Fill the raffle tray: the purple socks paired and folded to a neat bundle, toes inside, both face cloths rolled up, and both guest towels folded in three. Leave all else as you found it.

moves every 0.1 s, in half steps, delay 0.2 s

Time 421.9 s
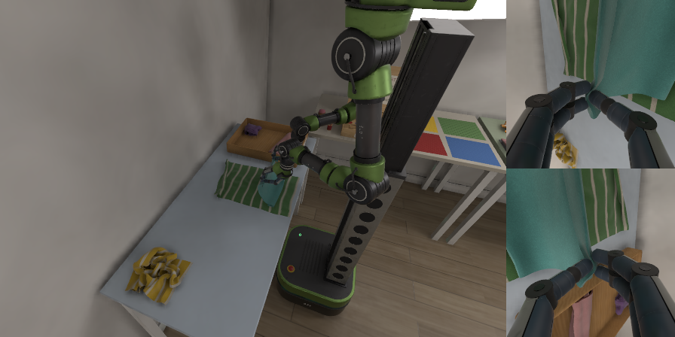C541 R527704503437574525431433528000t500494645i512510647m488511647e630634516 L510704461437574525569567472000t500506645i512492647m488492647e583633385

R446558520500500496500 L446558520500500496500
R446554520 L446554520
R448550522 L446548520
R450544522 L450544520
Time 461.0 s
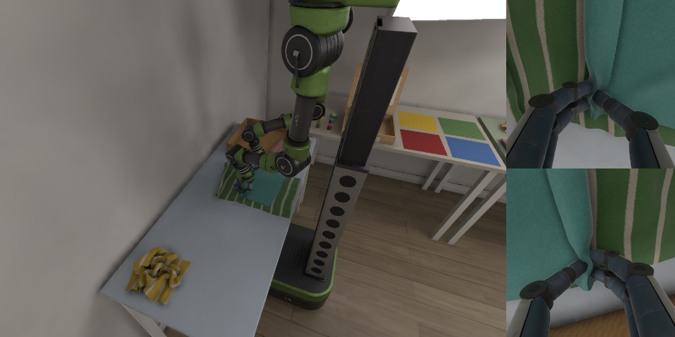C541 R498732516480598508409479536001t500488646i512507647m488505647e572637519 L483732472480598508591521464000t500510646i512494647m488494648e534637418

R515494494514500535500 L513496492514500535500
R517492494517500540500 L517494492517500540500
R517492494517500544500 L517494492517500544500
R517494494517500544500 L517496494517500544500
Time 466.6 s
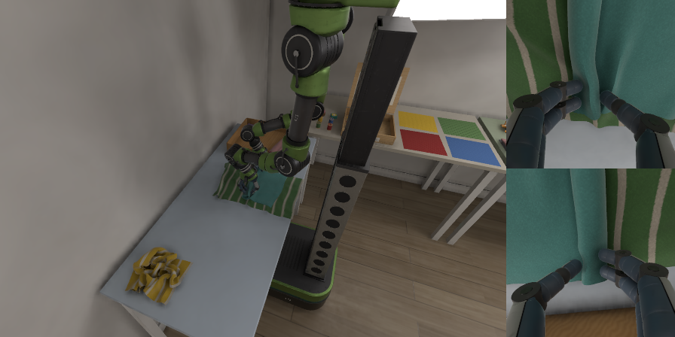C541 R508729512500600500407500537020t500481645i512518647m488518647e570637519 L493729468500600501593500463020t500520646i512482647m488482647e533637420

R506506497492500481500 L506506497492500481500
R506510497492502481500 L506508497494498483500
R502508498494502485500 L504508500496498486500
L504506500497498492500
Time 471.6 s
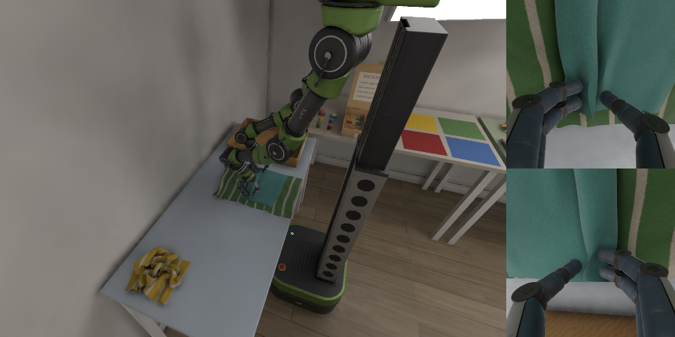C541 R510731511515599494409516537020t500481645i512517646m488518646e556629516 L495731467514599495592485465020t500520646i512482647m488482647e527630431

R498502502492498487500 L498502504492504483500
R500500502492498485500 L496504502492504479500i500499500
R502498500494500487500 L500500500492502481500
R504498500i500501500 Li500498501
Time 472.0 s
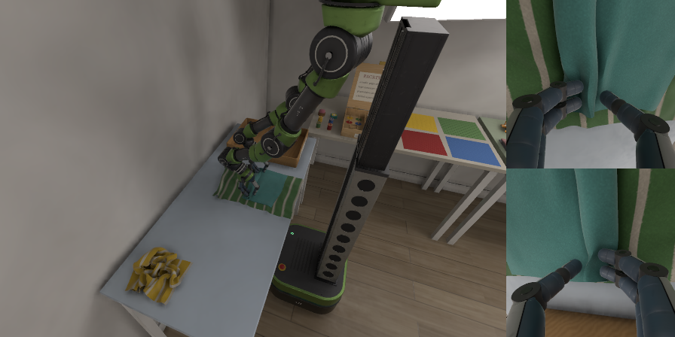C541 R509731511521597491409523536020t500481645i512517646m488518647e546624517 L494732468522597491590476464019t500520646i512483646m488483646e517625438

L506494497m500498501
hold
Li500497501m500497501
hold
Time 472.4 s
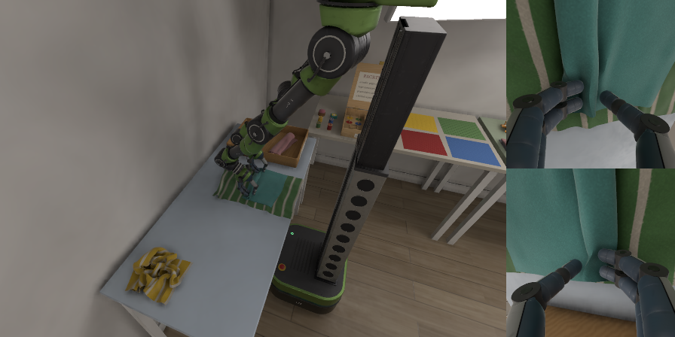C541 R509731511524596490410527536020t500481645i512518646m488518647e541621518 L494731468527596489589471465019t500520646i512483646m488483646e510620444

hold
R504496500500500498500 L504494498
R506492499500500496500 L504490498
R506488499500500496500 L506486495
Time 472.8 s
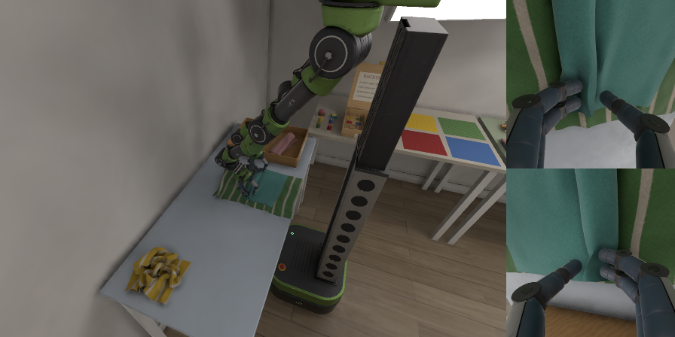C541 R509731511525596490410527536020t500481645i512518646m488518647e540620518 L494731468527596489589471465021t500520646i512482647m488481647e511620443

R508486499500500496500 L506484495
R508488499 Li500501500m500501500
hold
Rm500499499
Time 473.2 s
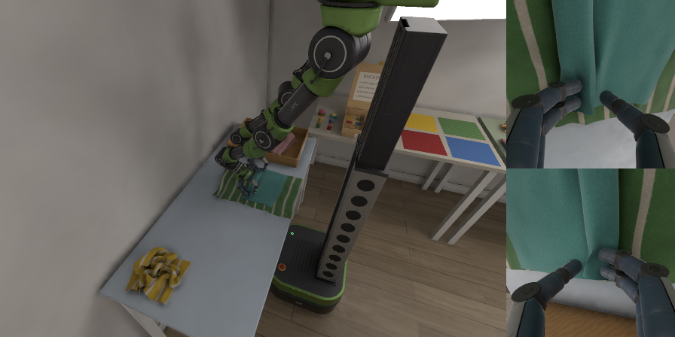C541 R510729511527596490411529536021t500481645i512518646m488519647e542621518 L495729467527596489589471465021t500520646i512481647m488481647e516624439

hold
hold
hold
hold
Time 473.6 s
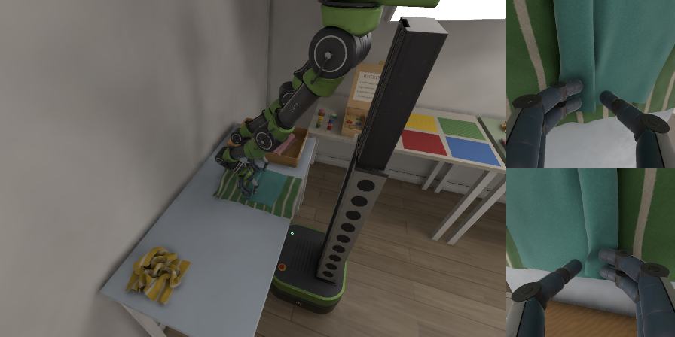C541 R510729511527596489411529536020t500481645i512518646m488518646e542621518 L495729467527596489589471465020t500520646i512482647m488482647e516624439

R504496498 L506496497
R504496498 L506494497
hold
hold
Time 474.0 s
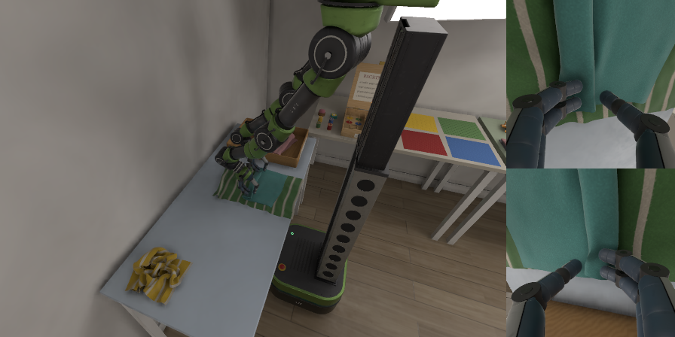C541 R510729511527596489411529536020t500481645i512518646m488518646e543622517 L495729467527596489589471465020t500520646i512482647m488482647e517625438

hold
R500498500498500500500t500503500i500497500m500497500 L496500502502500500500t500495500i500504500m500504500
R496496502t500505500i500496500m500496500 L493502505t500494500i500505500m500505500
R494498503t500505500i500495500m500496500 L491502505t500494500i500506500m500505500
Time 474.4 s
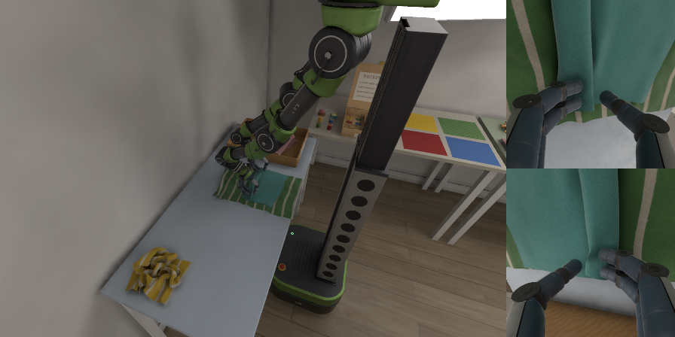C541 R510729511527596489411529535019t500482645i512518646m488518646e542622517 L495729467527596489589471464018t500519646i512483647m488483647e517625438

R492498503500500502500t500505500i500495500m500496500 L494502503t500495500i500505500m500505500
R494498503t500504500i500495500m500496500 L494500503t500495498i500504499m500504499
R496498500500500504500t500501500i500499500m500500501 L498500500t500498500i500502500m500503500
R500498500t500505498i500497499m500497499 L498498500t500496498i500503499m500503499
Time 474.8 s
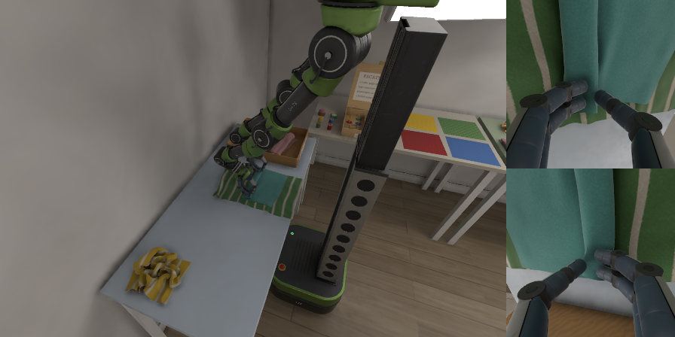C541 R509729512527596489411529535007t500488646i512512646m488513646e539619518 L493729468527596490589471464005t500511646i512489647m488489647e513622441

R502500500500500504500t500501500i500499500m500498500 Lt500493497i500505498m500505498
R504502500505500509500t500504499i500497499m500497499 L504502500503500510500
R508504497508500517500t500507497i500495498m500495498 L506504497508498519500t500498499i500502499m500501499
R511504495511500525500t500498501i500500501m500499501 L511506495511500529500t500501501i500500501m500499500
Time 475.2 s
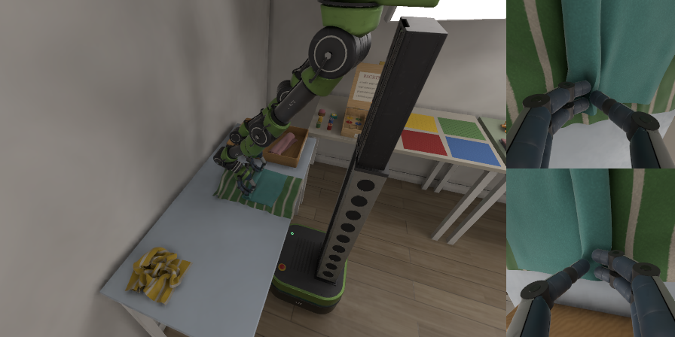C541 R508730512524597489410526536003t500491645i512510646m488511646e542621518 L493730468526596490589472464000t500506643i512492645m488493645e513622441

R513504494514500533500m500501501 L513504494514500537500t500502502m500498501
R514506496515500541500t500495502 L513504494517500540500i500499500
R512506497517500542500i500501500 L511506495517500542500
R510504497515500541500 L510504497517500540500
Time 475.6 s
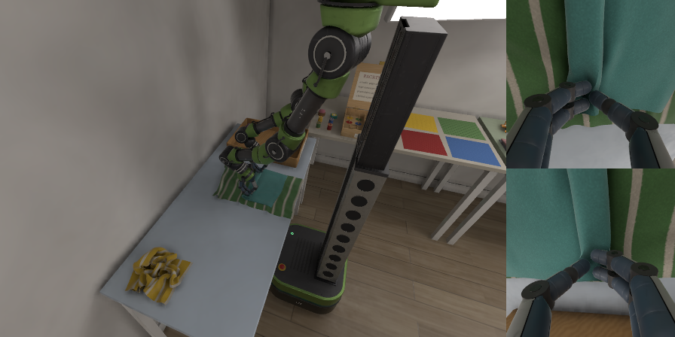C541 R509731511507600497407508537003t500490645i512509647m488510647e562631515 L494731468507600498593492463000t500508645i512492646m488492646e531632428

R506502497511500527500 L506502497511498527500
Lt500501500i500500501
hold
L500500500500500502500
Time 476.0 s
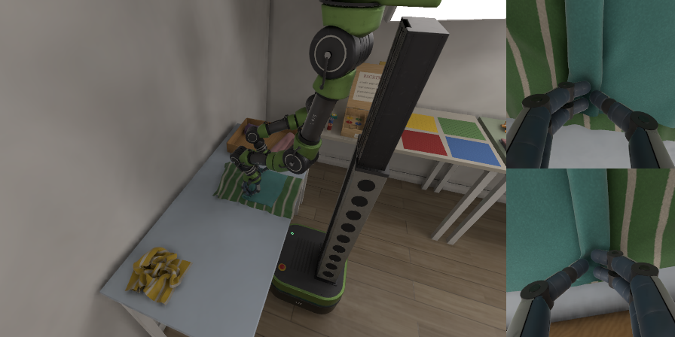C541 R510731511489599504408489537003t500489645i512509646m488510647e576635513 L495731467490599505593511464000t500508645i512491646m488491646e542635420

hold
R502498500t500499500
hold
R502498500500500504500t500493500i500508500m500506500 L502500500500500502500i500499500m500499501
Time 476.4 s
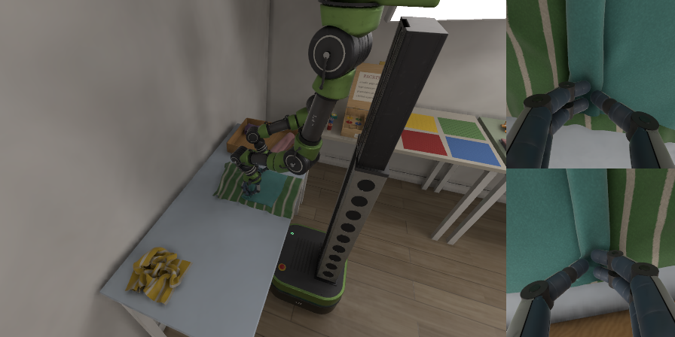C541 R509732511489599504408488537003t500489645i512509646m488510646e577635513 L494732468489599505592512464000t500509645i512491647m488491646e542635420

R502500500503500510500t500483500i500516500m500514500 L502500500503500510500t500506501i500495500m500494501
R500500502506500519500t500483500m500514500 L502500498506500519500t500514501i500488500m500488501
R502498500512500531500t500490500 L504498498512500531500t500517500i500485500m500485500
R502496500514500537500t500498500m500507500 L504496498514502535500
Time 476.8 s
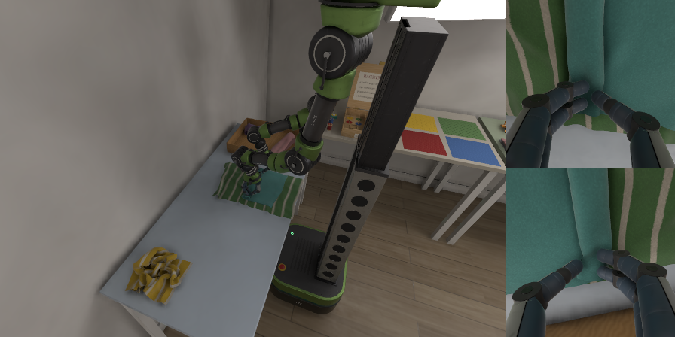C541 R509732511484599506408483536028t500475645i512521646m488520646e580636513 L494732468484599506592517464010t500514646i512486647m488486647e544636418

R502494500512500531500m500503500 L502492500512502531500
R498492500508500521500m500501500 L498492500508500521500
R494494503 L494494503505500511500
R494496503 L492498503
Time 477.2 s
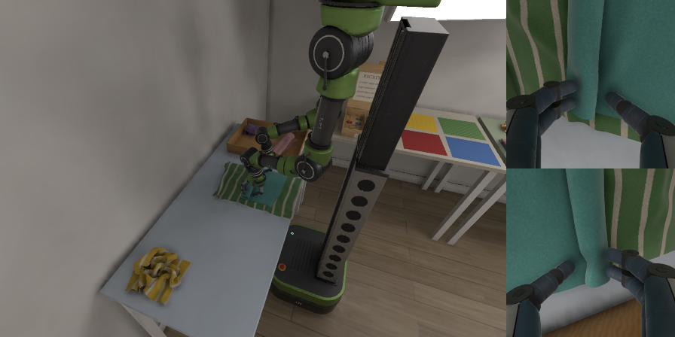C541 R509731512467594513413465535035t500473645i512525646m488526646e590636513 L494731468467594513587535465034t500526645i512475647m488475647e552636411

R492498503500500502500 L492498503
R494496503 L494496503
R494496501500500498500 L496496502500500498500
R496496500497500494500 L496496502497500494500
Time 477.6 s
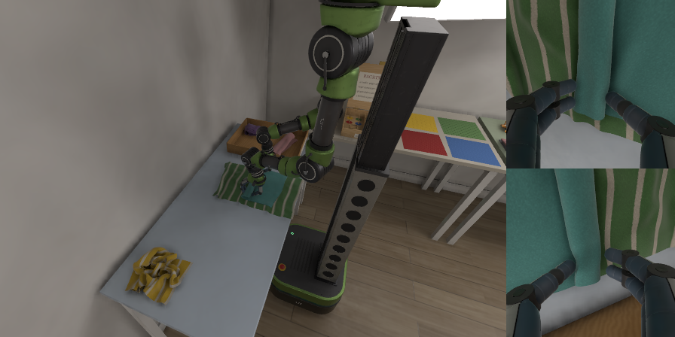C541 R507730512465593513414463534035t500473645i512525646m488526646e590636513 L492730468466593514586537466034t500527645i512475647m488475647e552636411

R494500501494500485500 L496500502492500485500
R494504503489500475500 L494504503489500475500
R492506503488500467500 L492506503488500469500
R494506503486500465500 L492506501486500465500
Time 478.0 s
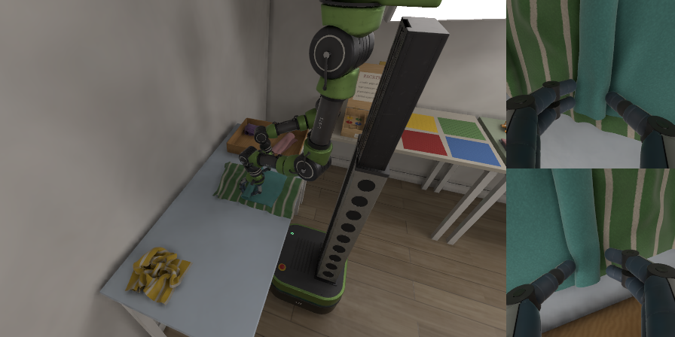C541 R507730512472595511411470535035t500473645i512525646m488526646e585636513 L492730469473596511589530465034t500527645i512475647m488475647e548636415

R494506503486500465500 L494506503486500465500
R496506502486500465500 L496506502486500465500
R498506500488500465500 L498506500486500465500
R498504500488500469500 L498504500488500469500
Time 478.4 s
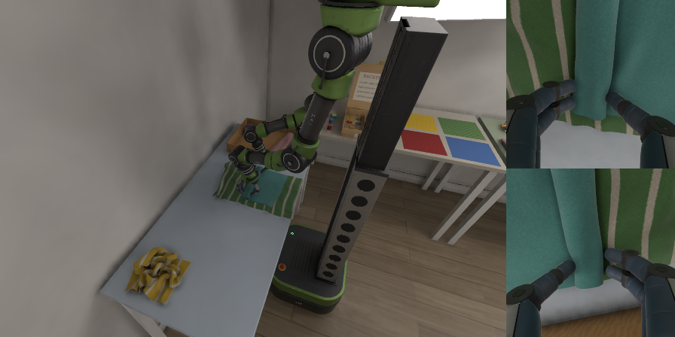C541 R506732513492600502407492537035t500473645i512525646m488526646e570634514 L491732469492600503593508463034t500527645i512475647m488475646e537634424

L498502500492500479500
R500500500497500490500
hold
R504498500500500498500
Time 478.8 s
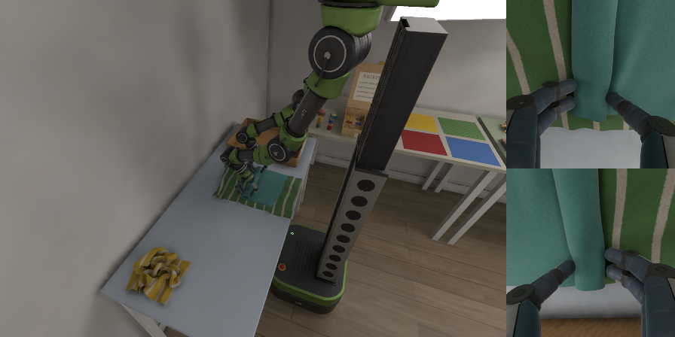C541 R505733513506600497407506537035t500473645i512525646m488526646e558630515 L490733469506600498593493463034t500527645i512475647m488475646e527630431

hold
hold
hold
hold
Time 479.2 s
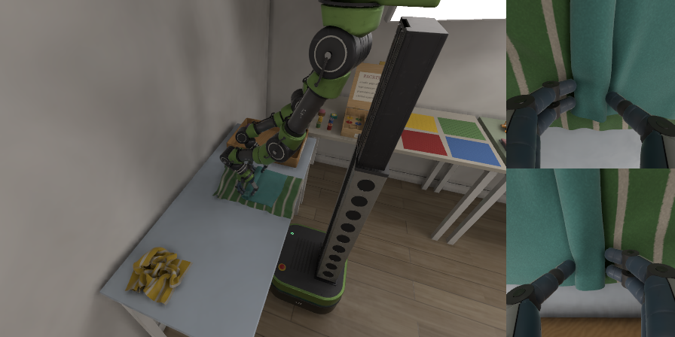C541 R506733513507600497407507537035t500473645i512525646m488526646e557629516 L491733469507600497593493463034t500527645i512475647m488475646e526630432

hold
L500500500
R502498500
hold
R500500500
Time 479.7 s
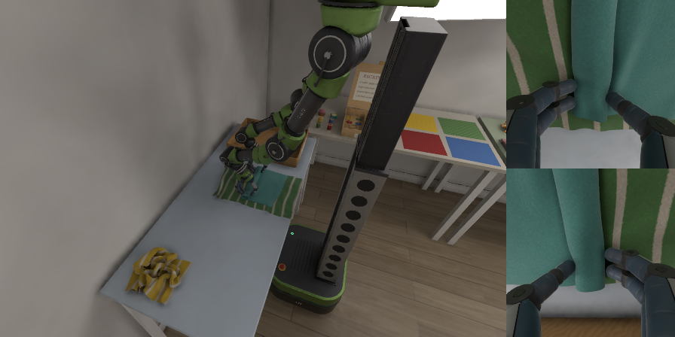C541 R505733513507600497407507537035t500473645i512525646m488526646e557629516 L490733469507600497593493463034t500527645i512475647m488475646e526630432

hold
hold
R508496497 L508494497
R513492494 L513492494
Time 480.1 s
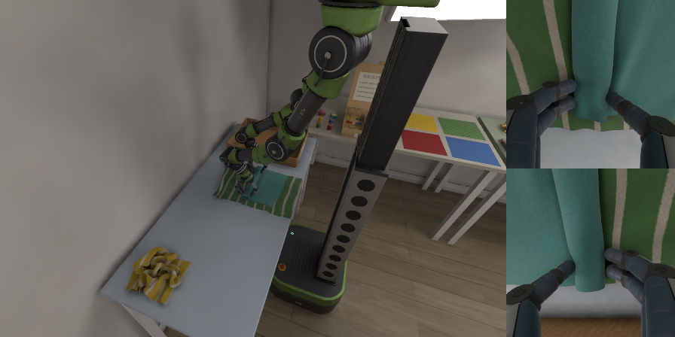C541 R505733513507600497407507537035t500473645i512525646m488526646e556629516 L490733469507600497593493463034t500527645i512475647m488475646e526630432

R517490492500500498500 L515488494
R515488492 L515488494500498498500
R515488494500500496500 L513486494500498496500
R515486494497500494500 L515486494499500494500
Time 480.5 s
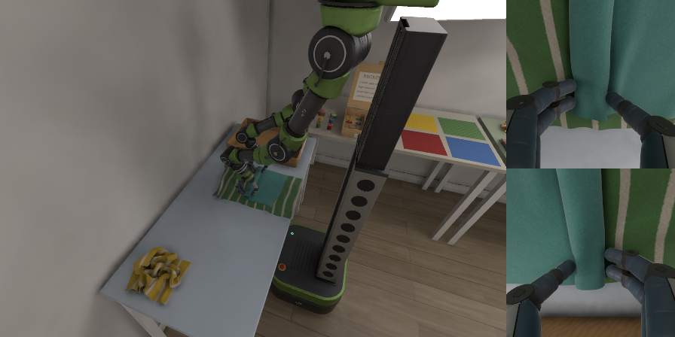C541 R507732512507600497407508537035t500473645i512525646m488526646e559630515 L492732468507600497593493463034t500527645i512475647m488475646e529631430

R515486494497500494500 L517488492497500494500
R519486494497500494500 L519488492497500494500
R521488494497500494500 L519488492497500494500
R521488492 L521488492497500494500
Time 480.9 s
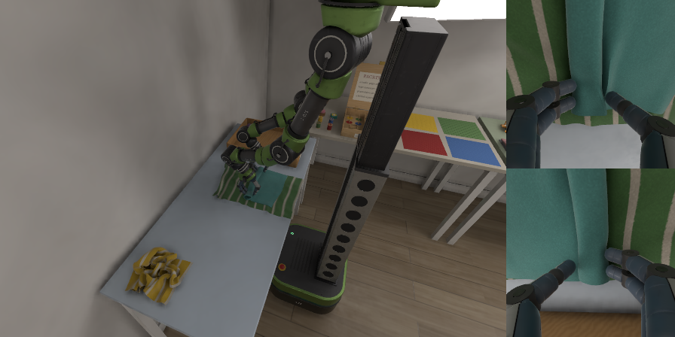C541 R509730511510599496408511537035t500473645i512525646m488526646e562631515 L494730467510599496593490464034t500527645i512475647m488475646e531632428

R519490492500500496500 L521490492500500498500
R519492492 L521492492
R513494494
L508496497
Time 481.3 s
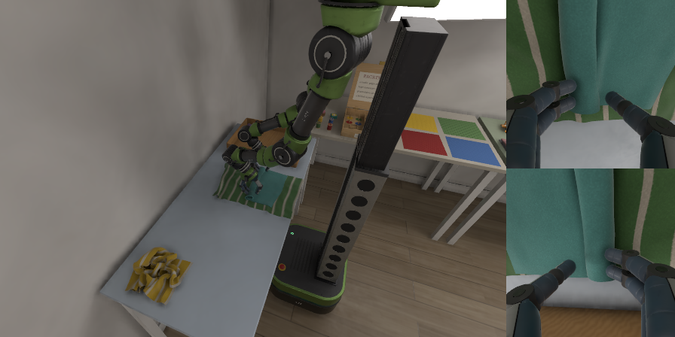C541 R513728510513599495408514537035t500473645i512525646m488526646e565632515 L498728466512599496592487464034t500527645i512475647m488475646e533633426

hold
hold
hold
hold
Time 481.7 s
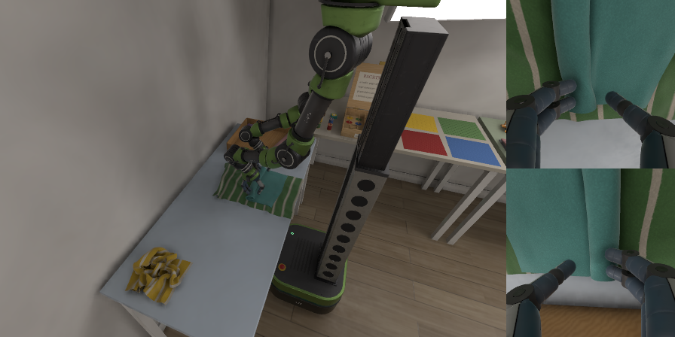C541 R514727509513599495408514537035t500473645i512525646m488526646e566632514 L499727466512599496592487464034t500527645i512475647m488475646e534633425

hold
R502498500498502498500t500502500i500498500m500498500 L500498500500496500500t500498500i500503500m500502500
R498498500498504496500t500505500i500496500m500495500 L498496502500494500500t500496500i500505500m500505500
R496498502498504496500 L496498502t500496500i500505500
R494498503500502496500t500505500i500496500m500495500 L494498503t500496500i500505500m500505500
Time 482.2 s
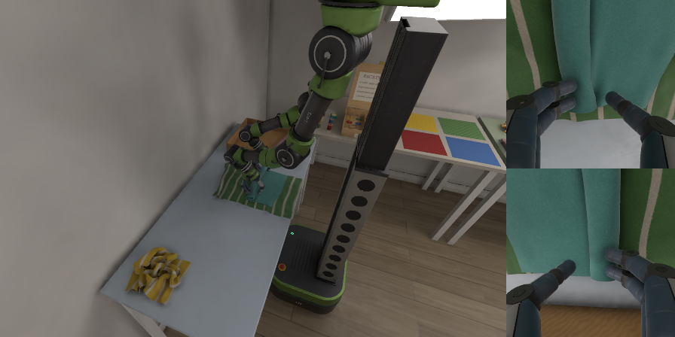C541 R514727509514599494408515537033t500474645i512524646m488525646e565632515 L499727466512599496593487465032t500526645i512476647m488476647e534633425

R496500502500500496500t500505500i500496500m500495500 L494500503498498498500t500496500i500505500m500505500
R496500502499500494500t500505500i500496500m500495500 L496500500498500498500t500496500i500505500m500505500
R496500502497498494500t500505500i500496500m500495500 L496500500t500496500i500505500m500505500
R494498503497496494500t500505500i500496500m500495500 L494498503498502496500t500496500i500505500m500505500
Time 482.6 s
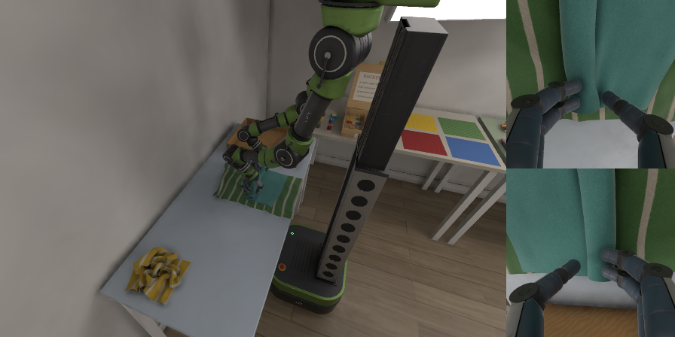C541 R513727510516598493409517538021t500481645i512520646m488519646e561631515 L498727466513599496593486467021t500520645i512482647m488482647e533633427

R494500503t500505500i500496500m500495500 L494500503t500496500i500505500m500505500
R494500503t500504500i500496500m500495500 L494500503497502494500t500496500i500504500m500505500
R496502500t500503500i500496500m500496500 L496500502497502494500t500496500
R496502500500500502500i500496500 L496500502t500501500m500501500
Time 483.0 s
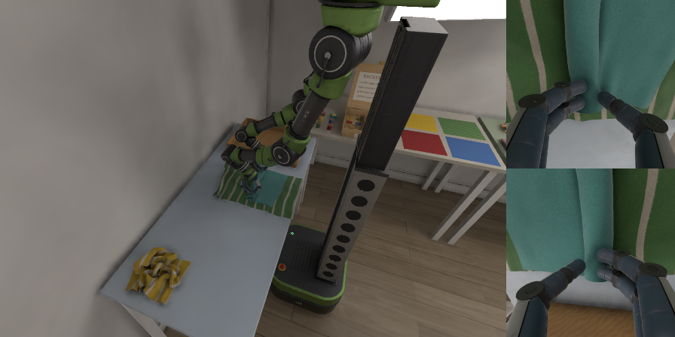C541 R512728511519598492409521536010t500487645i512515646m488513647e557629516 L497728467515599494593484466011t500516645i512488647m488487647e530632429

R500504500504500514500t500504498i500498499m500498499 L502504500503502510500t500495498i500506498m500505498
R506508497509500527500t500501500i500498500m500499500 L504508498509504523500t500489495i500510496m500509496
R511510495514500537500t500499500 L510510497514502533500t500485494i500512495m500512495
R513508494514500539500i500501500 L511510495514502537500t500490496m500508497
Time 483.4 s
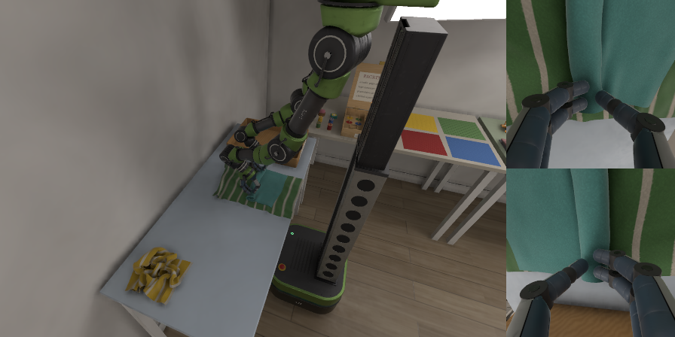C541 R510728511515599494408517536003t500490645i512511646m488510646e561631515 L496728467514599494592485465003t500512644i512492646m488491646e531632428

R510506497511500529500t500503499i500498499m500497499 L509506495511500527500t500495498i500505498
Rt500507497i500496498m500494498 Lt500498500i500503500m500502500
Ri500495499 Lt500500501i500501500m500501500
Rm500497499 Lt500502502i500500501m500499501
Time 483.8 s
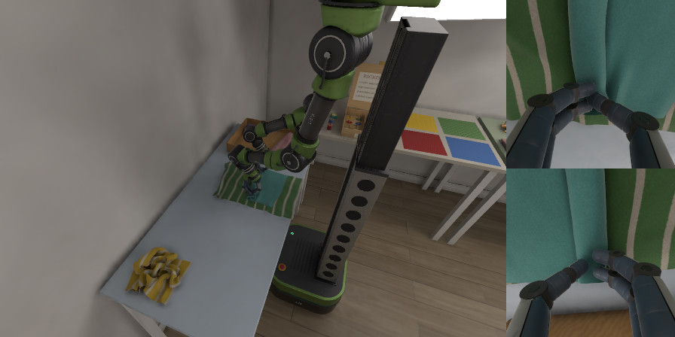C541 R512730510496600501407496537001t500491644i512510646m488509646e575635513 L497730466496600501593504463000t500505642i512497644m488497644e541635421

Rt500501500i500499500
Rt500499501i500501500m500501500 Lt500502501i500499501m500499501
Rt500498502i500502501 Lt500502501
Ri500502501m500502501 Lm500499501
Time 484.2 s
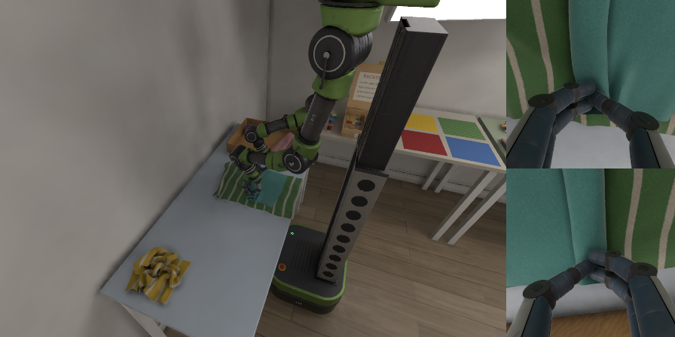C541 R511730511495600502407495537000t500495643i512507645m488506645e575635513 L496730467495600502593505464000t500507644i512496645m488496645e541635420

R506496497t500498501i500502501 L506498499t500502501i500499500
L506500499
hold
Rt500499501
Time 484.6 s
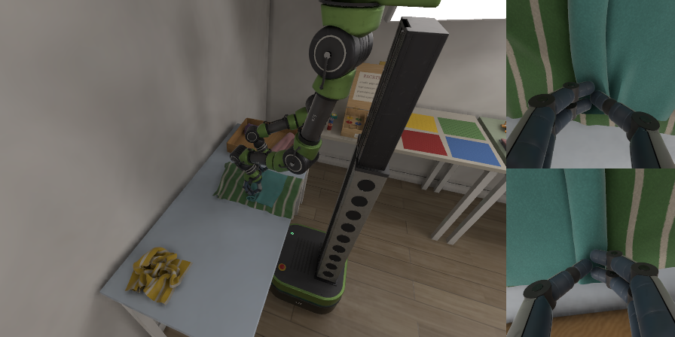C541 R512730510495600502407495537000t500493644i512509646m488507646e576635513 L497730467495600502593505464000t500509645i512496646m488494646e541635420

Lm500499500
hold
hold
R500500500506500515500t500499500i500501500m500501500 L500498498506502515500t500502501i500499501
R500498500511500529500t500493501i500506501m500507501 L498496498511502529500t500507501i500492501m500493501
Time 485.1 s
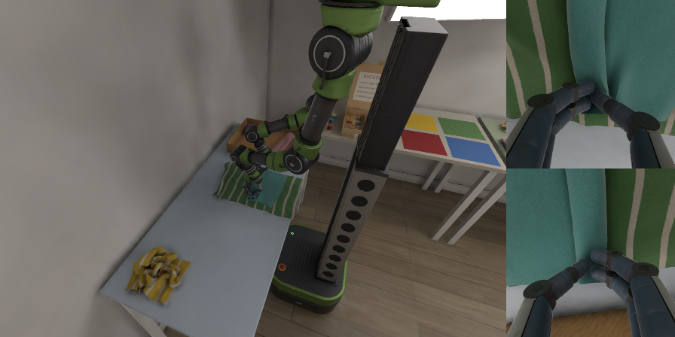C541 R512730510495600502407495537000t500492645i512509646m488507646e576635513 L497730467495600502593505464000t500509645i512495646m488493646e542635420

R502496500516500538500t500484501i500514501m500515501 L500494498515502541500t500515501i500483501m500484501
R504492500517500542500t500481500i500517500m500518500 L502492500517500542500t500517500i500480500m500481500
R502492500514500535500t500483500i500513500m500514500 L502492500514500535500t500515500i500484500
R500494500509500527500t500488499 L498494500511500525500t500510500i500491500
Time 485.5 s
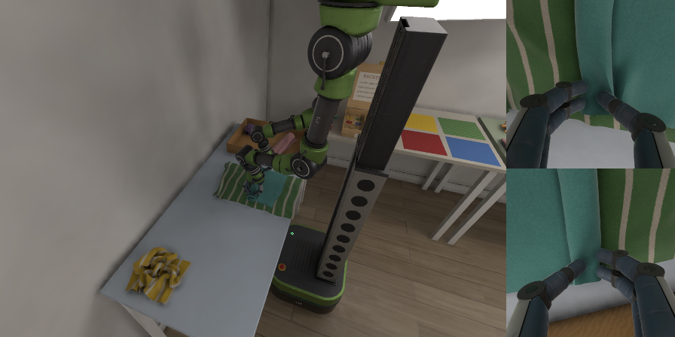C541 R511729510477597510410475536023t500480646i512520647m488520647e588636513 L496729467476597509590526464023t500522646i512481647m488481647e550636412

R494496501506500515500t500495500 L494496501
R494498503t500501500 L492498503503500508500t500500499
R492498503 L494498503t500498500m500499500
R494498503 L496498502
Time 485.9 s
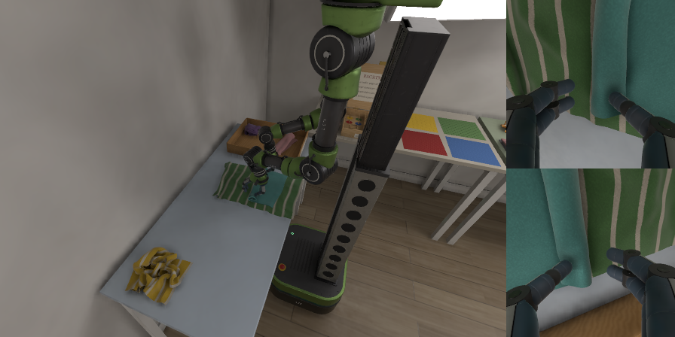C541 R511729511466593514414463534041t500469645i512527647m488527647e594636513 L495728467466593513586537465040t500531645i512473647m488473646e554636408

R494498503 L496496502500500498500t500498500
R496496502500500498500 L496498502t500499500
L496498500
R498500500497500494500 L498500500500500496500
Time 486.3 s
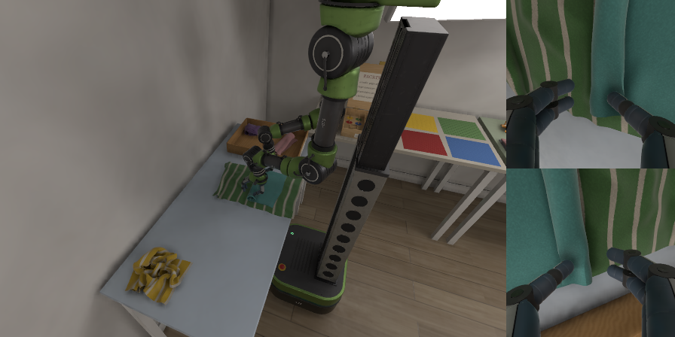C541 R509728511466593514414463534039t500471645i512527647m488527647e593636513 L494728467466593514586537465038t500528645i512473647m488473646e554636409

R496504500494500485500 L496502500494500485500
R494506503489500471500 L494506503489500471500
R492508503486500463500 L492508503486500463500
R492508503483500460500 L492508503483500460500
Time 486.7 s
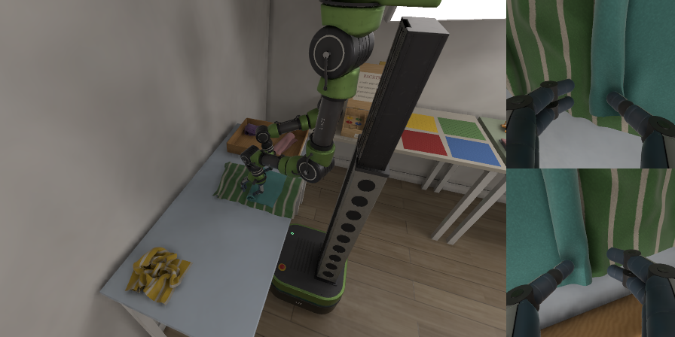C541 R509729511473596511411471535039t500471645i512527647m488527647e587636513 L494729468473596511589529464038t500528645i512473647m488473646e550636413

R492508503483500458500 L492508503483500458500
R494508503483500458500t500501500 L494508503483500458500t500501500
R496508502483500458500 L496508502483500458500
R498508500485500459500 L498508502483500460500
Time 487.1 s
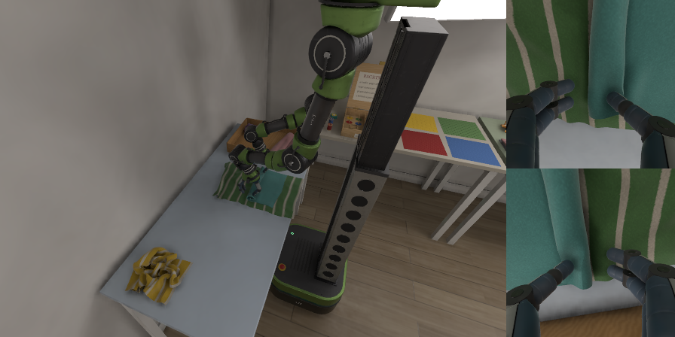C541 R508731512497600501407497537039t500471645i512527647m488527647e569633514 L493731468497600501593503463038t500528645i512472647m488473646e536634424

R498504500491500471500 L498504500489500471500
hold
R504498500 L504498498
hold
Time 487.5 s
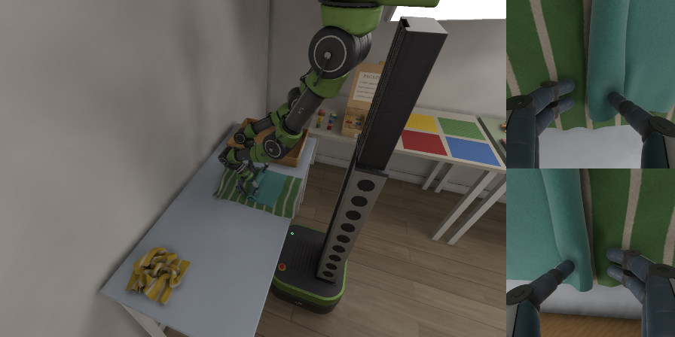C541 R507732512516599494408517536038t500472645i512527647m488527647e551626516 L492732468515599494592483463039t500529645i512472647m488473646e522628435

hold
hold
Rt500499500
hold
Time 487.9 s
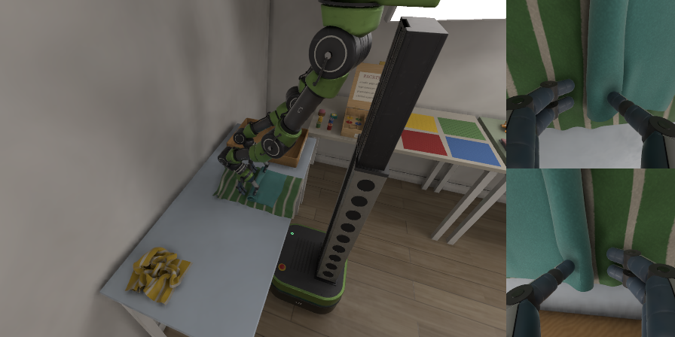C541 R508732512516599494408517536038t500472645i512527647m488527647e551626516 L493732468516599494591483463039t500529645i512472647m488473646e522628435

R498500502 L496500500
R498498502 L496498500
R498498500 L498498500
hold
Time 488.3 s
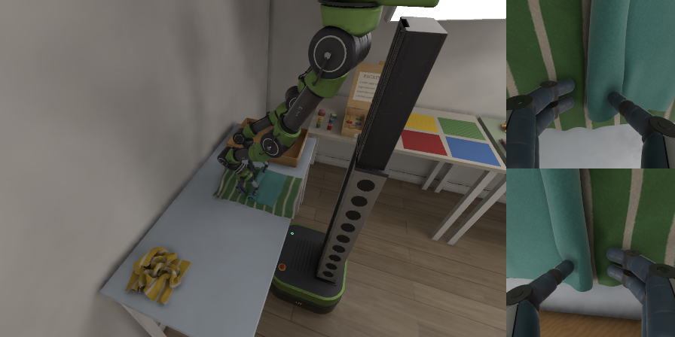C541 R507732512516599494408517536039t500471645i512527647m488527647e550626516 L492732468516599494591483463039t500529645i512472647m488473646e521628435

hold
Rt500501500
hold
Rt500503500i500497500m500496500 Lt500497500i500504500m500503500
R504498500498500498500t500505500i500495500m500495500 L504498500500500498500t500495500i500505500m500505500
R508496497495502494500t500505500i500495500m500495500 L506498499497498494500i500505500
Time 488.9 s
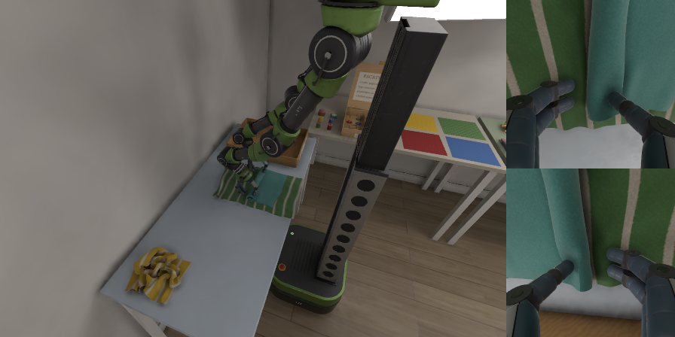C541 R507732512516599494408517536039t500472645i512527647m488527647e549626516 L492732468516599494591483463039t500529645i512473647m488473646e521627435

R510496497495502493500t500505500i500495500m500495500 L508498499497498492500t500495500i500505500m500505500
R510496497495500493500t500505500i500495500m500495500 L508498497497500490500t500495500i500505500m500505500
R510500497497500490500t500502499i500498499m500498499 L508500497497500490500t500499500i500501500m500500501
R510498497497500490500t500507497i500494498m500494498 L510500497497500490500t500496499i500504499m500503499
